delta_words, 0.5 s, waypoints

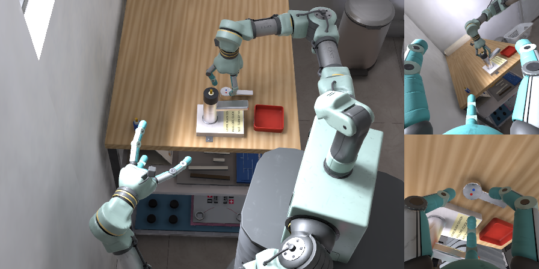R 104 1469 1240, 0 100 0, 99 0 -13, 63, tips 0 -38 146, 35 20 147, -35 20 147. L -95 1199 793, 41 7 91, 91 2 -42, 142, tips 0 82 147, 71 -41 147, -71 -41 147. Base. Camera 1535, 1 82 57, 100 -1 0

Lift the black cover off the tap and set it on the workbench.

R left 26 up 113 near 53 cw 14 close 4t500500500i497499500m502499500 L right 0 tipaway 0 B500500500
